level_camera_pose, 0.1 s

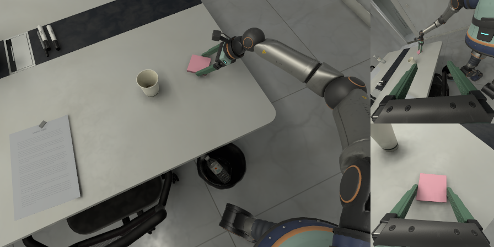R 34 705 526, -64 74 19, 29 0 96, 75. L -182 391 -127, 54 41 74, 66 35 -67, 80. Camera 1470, -4 93 37, 100 4 0
R508676382436574519529500596075 L455598218554541574566535433080

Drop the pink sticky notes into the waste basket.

R508672377435574518525499597069
